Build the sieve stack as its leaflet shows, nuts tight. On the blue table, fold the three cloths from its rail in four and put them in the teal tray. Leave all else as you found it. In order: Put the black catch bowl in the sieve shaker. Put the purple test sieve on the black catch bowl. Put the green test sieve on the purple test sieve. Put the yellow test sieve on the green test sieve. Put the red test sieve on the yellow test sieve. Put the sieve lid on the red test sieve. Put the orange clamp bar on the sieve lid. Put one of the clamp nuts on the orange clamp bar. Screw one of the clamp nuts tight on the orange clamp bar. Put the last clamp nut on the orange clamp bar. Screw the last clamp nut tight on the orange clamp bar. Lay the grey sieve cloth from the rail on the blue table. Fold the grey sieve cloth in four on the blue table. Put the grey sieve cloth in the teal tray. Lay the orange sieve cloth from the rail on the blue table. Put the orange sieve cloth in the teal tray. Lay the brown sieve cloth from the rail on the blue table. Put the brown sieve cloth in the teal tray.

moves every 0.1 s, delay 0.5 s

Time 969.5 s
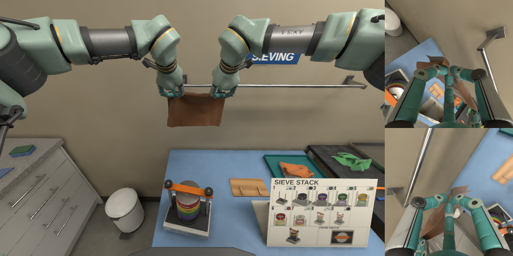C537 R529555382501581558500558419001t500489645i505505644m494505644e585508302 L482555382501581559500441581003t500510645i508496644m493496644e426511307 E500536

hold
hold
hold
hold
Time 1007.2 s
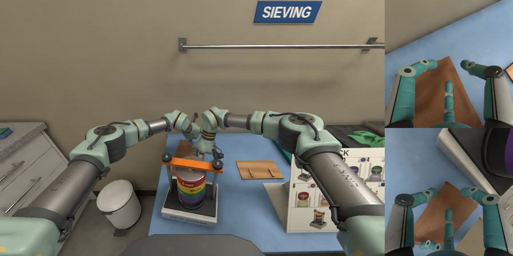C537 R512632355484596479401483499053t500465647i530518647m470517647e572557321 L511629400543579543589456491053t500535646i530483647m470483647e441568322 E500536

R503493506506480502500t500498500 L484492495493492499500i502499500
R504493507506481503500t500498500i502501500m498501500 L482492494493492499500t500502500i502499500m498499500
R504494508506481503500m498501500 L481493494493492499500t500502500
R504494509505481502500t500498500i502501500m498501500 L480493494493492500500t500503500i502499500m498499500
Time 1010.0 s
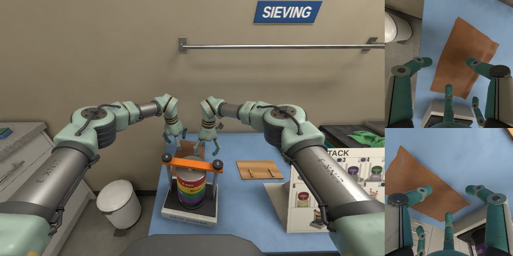C537 R518628376497600496516496401075t500454646i539523647m461522647e559553322 L480626387507599510567487573075t500545646i539477646m461477646e439554322 E500536

R500500500501495500500 L499501495498497501500
R501499499 L499499496499499501500
hold
hold
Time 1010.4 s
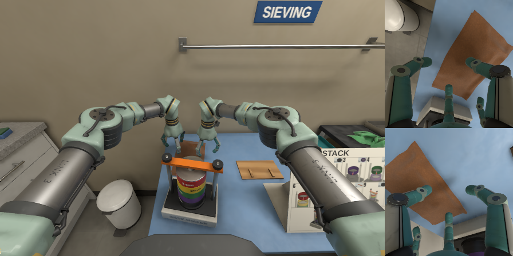C537 R518630379499600498537499407076t500454646i540523647m460523647e556554322 L478629384501600503560497580076t500546646i540477646m460477646e442555322 E500536

hold
hold
hold
L500499498
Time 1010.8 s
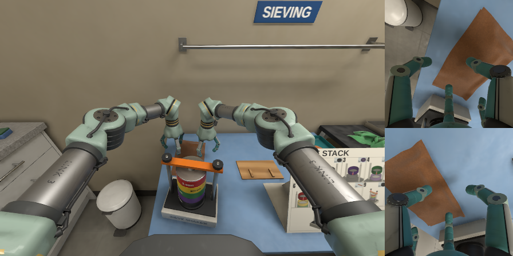C537 R518630380500600499543499410076t500454646i540523647m460523647e556555322 L478630383500600500557500582076t500546646i540477646m460477646e444555322 E500536

R501498497
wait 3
R500499498
L499499498
R500500498501501500500 L499500499500501500500
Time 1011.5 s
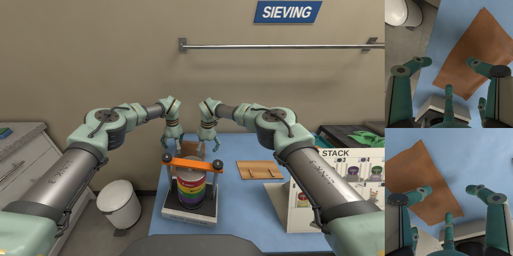C537 R518630380500600499543499410076t500454646i540523647m460523647e556554322 L478630383500600500557500582076t500546646i540477646m460477646e444555322 E500536

L498500500
R501500498501502500500 L498501501500502500500
R501500498500502499500 L498501501500502500500
R500500498500502499500 L498501501
R500500498500502499500 L498501500500502500500
R500500499501502500500 L498500500
hold
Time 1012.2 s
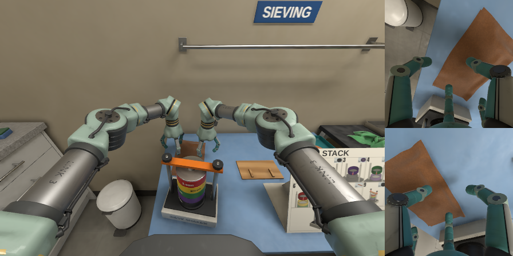C537 R518630380500600500542500409076t500454646i540523647m460523647e557555322 L477630384500600500558500581076t500546646i540477646m460477646e445556322 E500536

hold
hold
L499499498
R500503497e495509501 L499504498e505508500
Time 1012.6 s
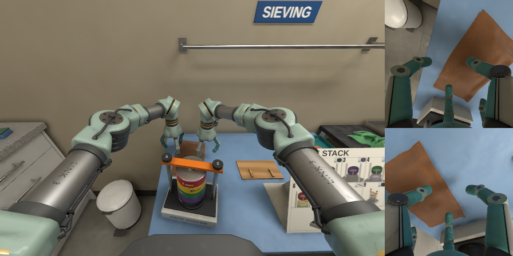C537 R518631380500600500539500408076t500454646i540523647m460523647e556555322 L477631385500600500560500580076t500546646i540477646m460477646e446557322 E500536

R500512498e495518500 L500512497e506517499
R501521498e495527500 L500521497e505525500
R501524498e495530500 L500524497e505529500
R501521498e496526501 L499521498e505526500
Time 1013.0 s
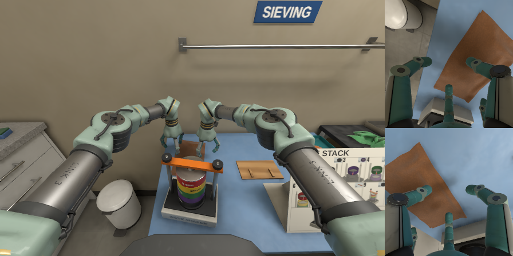C537 R518631380500600501539500408076t500454646i540523647m460523647e556555322 L476631385500600500560500580076t500546646i540477646m460477646e447557322 E500536

R500513498 L500513497
R500503498
L500499497
hold
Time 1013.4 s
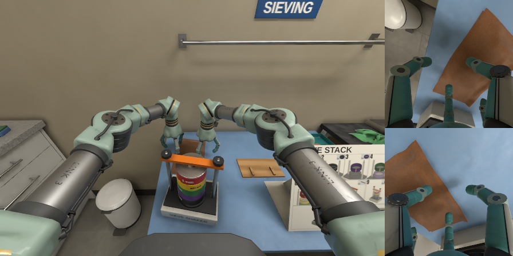C537 R518631380500600500539500408076t500454646i540523647m460523647e556555322 L476631386500600500560500580076t500546646i540477646m460477646e447557322 E500536

hold
hold
R500502498 L499501497
R500503498 L499503497501501499500
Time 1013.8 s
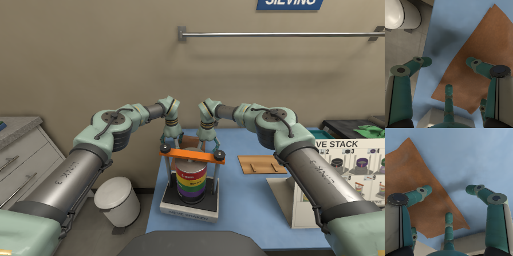C537 R518631380500600501539501408076t500454646i540523647m460523647e556555322 L476631385500600500560500580076t500546646i540477646m460477646e447557322 E500536

R500505498 L499505497
R500504498499500500500 L499505497
R500503498
R501501498
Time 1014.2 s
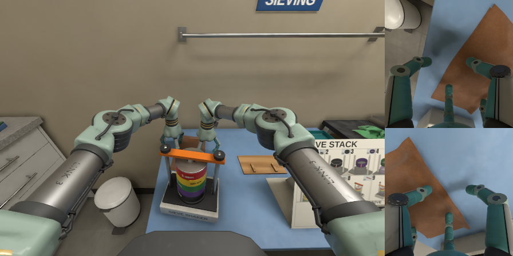C537 R518631380500600501539500408076t500454646i540523647m460523647e556555322 L476631386500600500560500580076t500546646i540477646m460477646e447557322 E500536

hold
hold
hold
R500501498 L499501498
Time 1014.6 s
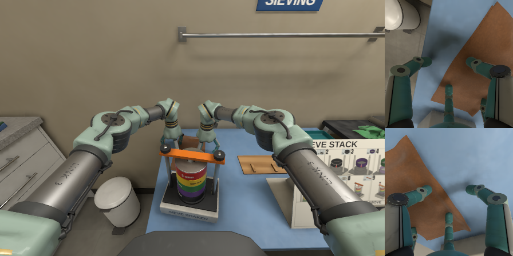C537 R518633380500600500539500408076t500454646i540523647m460523647e555556322 L476633385501600500561499579076t500546646i540477646m460477646e446558322 E500536

R500504498 L499503498
R500505498 L500505497
R500504498 L500504497
Rt500499500 L500504497
hold
Ri500501500m499500501 Lm499499501
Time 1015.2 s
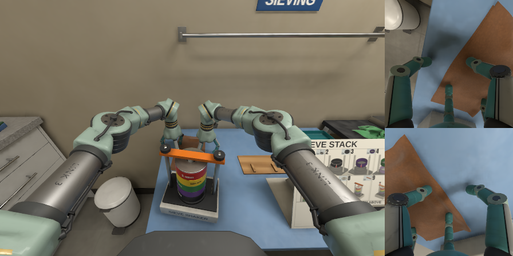C537 R518634380500600499539499408076t500454646i540523647m460523647e555557322 L476634386501600500561499579076t500546646i540477646m460477646e446559322 E500536

Ri499500500m500499500 Li499500500m500500501
Rt500507499i491495499m509494499 Lt500495500i493504500m506503500
R499503498t500514498i482490496m518489497 L501503498t500489499i486508498m513507498
Rt500520496i476486493m524486494 Lt500483497i479512495m521512495
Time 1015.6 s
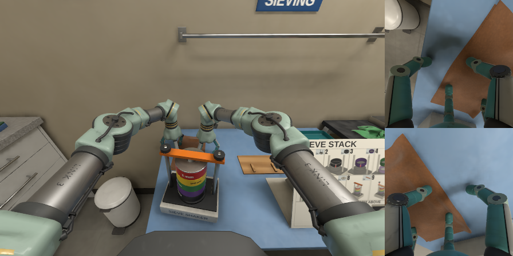C537 R518634381500600500539500408076t500454646i540523647m460523646e554558323 L476634386501600500561499579076t500546646i540477646m461478646e447560323 E500536

R499502498t500519496i479488493m522488493 L501503498t500481495i477513493m524513493
R500502497t500513498i489494498m512494497 L500502497t500485496i485508495m516509495
R500501497t500506500i497499501m503499501 L500501497t500492499i494503499m506504499
R500501497t500499502i505503504m495503504 L500500497t500500502i503498503m497498503
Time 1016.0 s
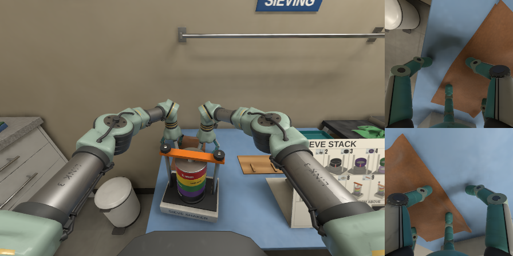C537 R518634381500600500539500408061t500460645i532518645m467519645e554558323 L476634386501600500561500579066t500541646i535480646m464480646e447560323 E500536

R500501497t500493503i511506505m489506505 L500500497t500506503i511494505m490494505
R499501497t500489504i514508505m486508505 L501501496t500510503i514492505m486492505
Rt500491504i509505503 Lt500508503i509495503m490494504
R498503498t500493503i506504502m491505503 L502502497t500506503i506497502m492495503
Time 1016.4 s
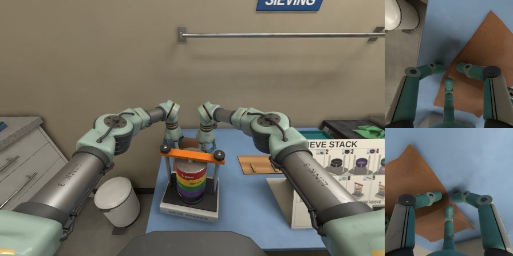C537 R517635381500600500539500408021t500477643i514508641m486508641e554558322 L477635386501600501561499579022t500524642i514492640m486492640e447560322 E500536

Rt500497502i502501501m496502502 L502503497t500500502i501499502m496498503
R498504498t500504499i492495498m507496499 L502504497t500497500i494504499m504502500
Rt500512496i483490493m515491494 L502504497t500489496i484509494m514508495
Rt500517493i478487489m521487490 L502504497t500483493i477513489m521512490
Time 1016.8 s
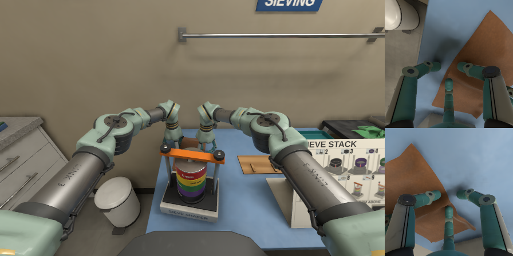C537 R517634381500600500539500408042t500471646i526515646m476514645e553558323 L477635386501600501561499579041t500530645i525486645m477487644e447560323 E500536

R499502498500500500500t500514495i483490492m517490492 L502503497t500485495i482510491m517510492
R499500497t500509498 Li489506495m511507495
R499500497500500501500t500506499i494497499m507496498 L501500496500500499500t500494499i494504498m507504498
R500501497t500507499i493497498 L501501496t500493498i493504498m508504497
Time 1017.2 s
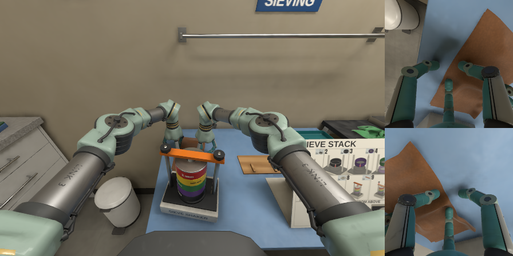C537 R516635381500600500539500408031t500475645i520511644m481512644e552558323 L478635386501600501561499579032t500526645i520488645m481488644e448560323 E500536

R500502498500500501500t500507498i492496497m508495497 L501502496t500492498i492504497m509505497
R499503497500500501500t500508497i490495496m510494495 L501502496499500499500t500490497i491505496m510506496
Rt500509497m510494495 L501503496m511506495
R499503497500500501500i489495494m511493494 L502503496499500499500t500489496i490506494m512507494
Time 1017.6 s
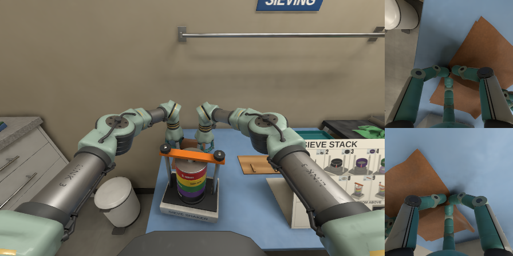C537 R516635381499600500539500408005t500486642i508504639m492505640e553559322 L478635386501600501561499579005t500515642i507496639m492496640e448560323 E500536

R499503498500500501500t500509496i488494493 L502504496499500499500i489507494m512507493
Rt500510496m512492493
R498503497499500501500 L502503496499500499500t500489495i488507493m513508492
R498503497499500502500 L502503496499500499500
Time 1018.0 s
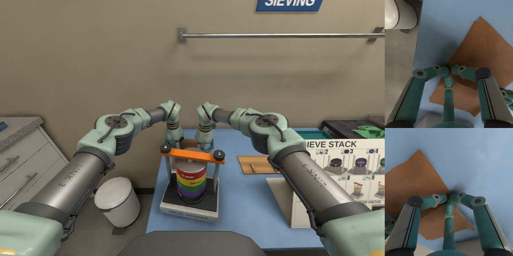C537 R515635381498600501539501408004t500487642i508504641m493505641e553559323 L479635386503600501561498579005t500514643i507496641m493495642e448560323 E500536

Ri487493492
R498504498m513491492 L502503496499500499500
R498503497500500501500
R497503497t500510495 L502503496499500498500
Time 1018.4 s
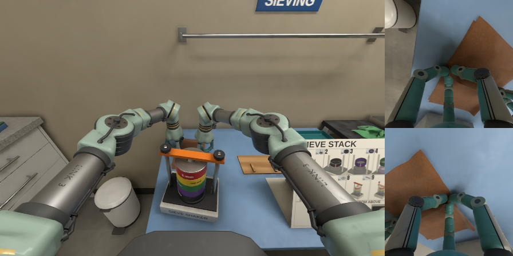C537 R515635382497600501538502408004t500488643i508504642m493505642e554559323 L479635386504600501561497579004t500513644i507496642m492495642e448560323 E500536

R498503497500500501500 L502503496
Ri486493492
hold
hold
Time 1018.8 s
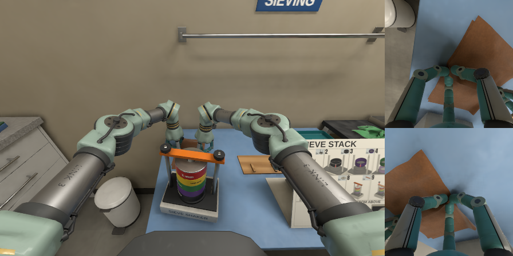C537 R514635382495600501538503408004t500489643i508504642m493506642e554559323 L480635386505600500560497580004t500513644i506496642m492495642e447560323 E500536

hold
hold
R500502498 L501501497
R499500498 L501499497
R499497498 L501496497
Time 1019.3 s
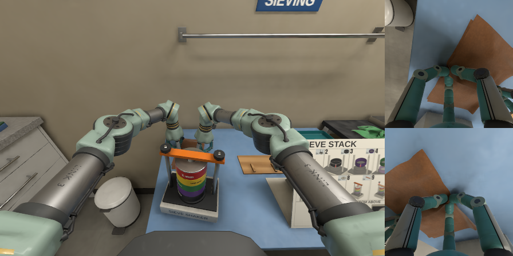C537 R514635381494600501538503408004t500488643i508504642m493505642e555559323 L480635386506600500560496580004t500513644i506496642m492495642e447561323 E500536

R499493498 L500492497t500489495
R500489497 L500488497m514507492
R500485497 L500485496i488507492
R501483497 L500483496t500488494m515507492
R500483498 L500483497
R500483498 L500483498i489508493m513507492
R500484498 L500484497
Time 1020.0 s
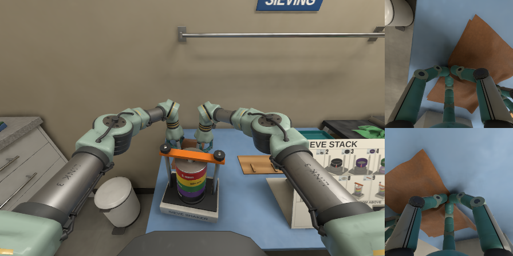C537 R514634381494600501538503408004t500488644i508503642m493505643e555558322 L480633385506600500560497580003t500512644i506496642m492497642e447559322 E500536

R500485498 L500486497t500487493i488508492
R501488498 L500487497m514507491
R501490498 L500490498
R501492498 L500492497
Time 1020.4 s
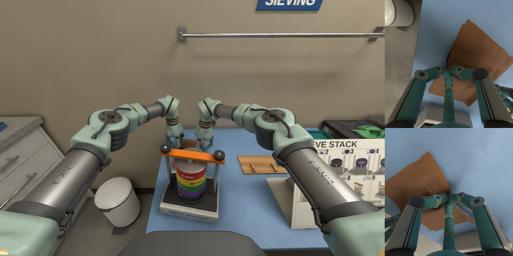C537 R514628381494600501538503408004t500488644i508503642m493505643e555554322 L480628385506600500560496580000t500512644i505496642m494497642e446556323 E500536

hold
R500497498 L500497497
hold
hold
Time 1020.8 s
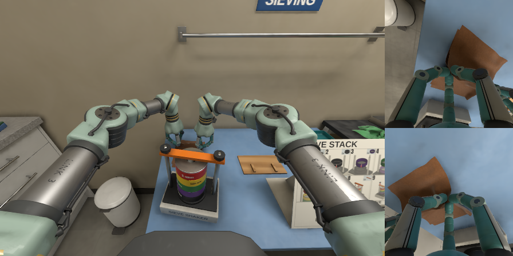C537 R514624381494600501538503408004t500488644i508503642m493505643e556552322 L480624385506600500560496580001t500512645i505496642m494497642e445553322 E500536

hold
hold
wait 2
R500497498 L500497497
R500494498e495499500 L500494497e506499500
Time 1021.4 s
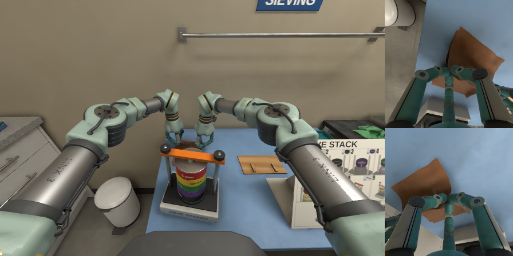C537 R514623381494600501538503408004t500488644i508503642m493505643e556551322 L480623385506600499560497580001t500512645i505496642m494497642e445552322 E500536

R500488498e495494500 L500488498e506494500
R501481498e495486500 L499481498e506487500
R501475497e495481500 L500475497e505483501
R501470498e495477500 L500471497e506478500
R500467497e495475500 L500467497e505474500
R500469498t500511494e495476500 L499469498e506475500
R500471498e495477500 L500471497e506477500
R501471498e494476500 L500471497e506477501
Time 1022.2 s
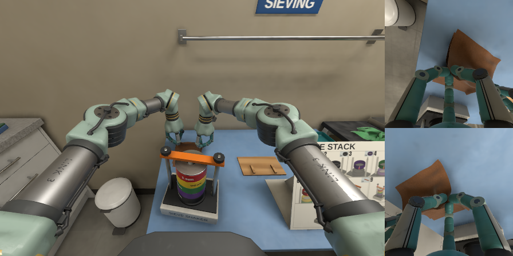C537 R514623381494600501538503408004t500488644i508503642m493505643e556550322 L480623385506600500560496580001t500512645i505496642m494497642e445551322 E500536

R501472498e494477500 L500472497e506477501
R501474498e495478500 L499474497e506478500
R500474497e495479500 L499474497e506479500
R500476497e495481500 L500475497e506482501
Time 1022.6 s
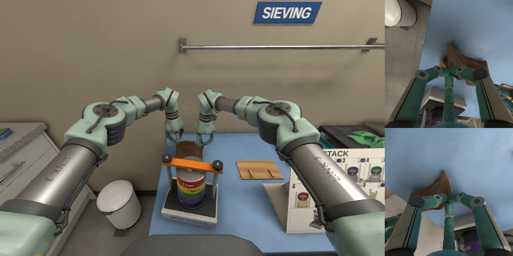C537 R514621381494600501538503408004t500488644i508503642m493505643e556549322 L480621385506600500560496580001t500512645i505496642m494497642e445550322 E500536

R500474497e494480500 L500474497e506480501
R500475498e494480500 L500475497e507481500
R500475498e494480500 L499475498e507480500
R500475498e494480500 L500475497e507481500
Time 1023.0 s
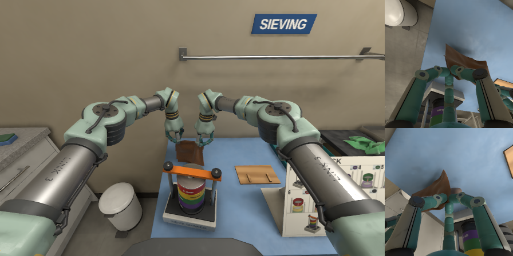C537 R514621381494600501538503408004t500488644i508503642m493505643e556549322 L480621385506600499560497580001t500512645i505496642m494497642e445550322 E500536

R501475497e495481500 L500476497e506482501
R501474498e495480500 L500475497e507480500
R501473497e495478500 L500473497e507478500
R500474498e494479500 L500474497e507479500
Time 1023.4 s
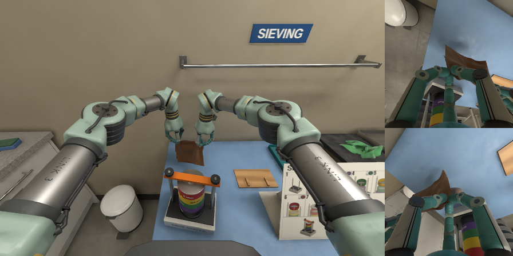C537 R514621381494600501538503408004t500488644i508503642m493505643e556549322 L480621385506600500560496580001t500512645i505496642m494497642e445550322 E500536

R500474497e494479500 L500473497e507479500
R500476497e494482500 L500476497e506482500
R501479498e494483501 L499478497e507483501
R501484498e493487500 L500484497e507488501
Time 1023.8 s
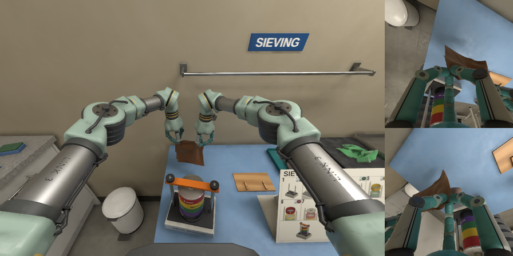C537 R514621381494600501538503408004t500488644i508503642m493505643e556549322 L480621385506600499560497580001t500512645i505496642m494497642e445550322 E500536

R501490498 L499490497e507495501
Le507500500
hold
hold
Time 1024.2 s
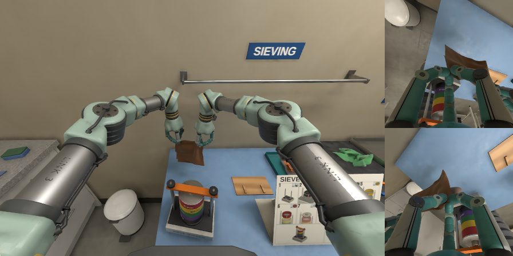C537 R514621381494600501538503408004t500488644i508503642m493505643e556549322 L481621385506600500560496580001t500512645i505496642m494497642e445550322 E500536

hold
hold
hold
hold
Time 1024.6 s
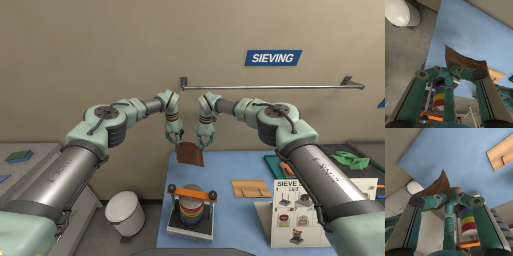C537 R514624381494600501538503408004t500488644i508503642m493505643e556552322 L480623385506600499560497580001t500512645i505496642m494497642e445553322 E500536

hold
hold
hold
hold
